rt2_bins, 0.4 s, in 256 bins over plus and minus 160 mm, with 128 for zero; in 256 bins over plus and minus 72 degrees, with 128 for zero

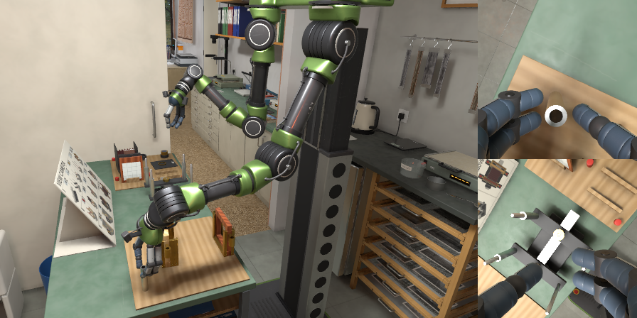R 431 -331 1184, 25 0 -97, -74 -64 -19, 26, tips 0 -22 145, 12 21 146, -12 21 147. L 652 268 953, 23 9 -97, 34 -94 0, 26, tips 0 22 145, 12 -21 147, -12 -21 147. Base. Camera 723 1063 1605, -37 -85 -38, -92 39 4

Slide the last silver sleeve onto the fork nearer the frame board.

0 128 128 128 128 128 128 203 128 128 128 128 128 128 128 128 128 128 128 128 128 128 128 235 128 124 128 128 133 128 128 133 128 128 128 128
